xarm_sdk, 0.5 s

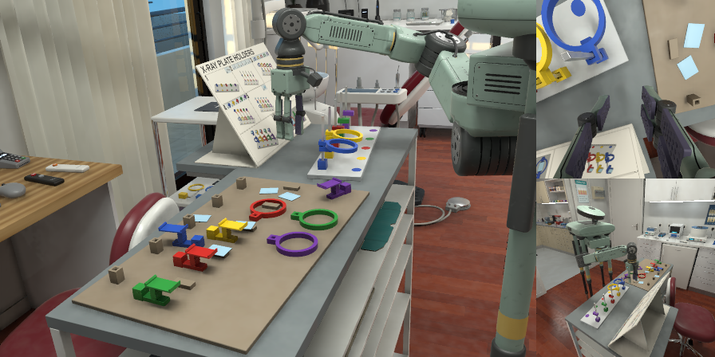R 692 11 115, 0 3 -100, -6 100 3, 42. Base. Camera -137 894 468, 67 -64 -37, -71 -70 -7
arm.set_servo_cartesian([692.0, 10.8, 115.3, 178.2, 0.1, -176.8])
arm.set_gripper_position(297)
base.move(0.0, 0.0, 0.0)

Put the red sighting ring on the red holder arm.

arm.set_servo_cartesian([692.5, 59.6, 110.7, 178.5, 0.3, -138.3])
base.move(-0.1, -0.2, 0.0)
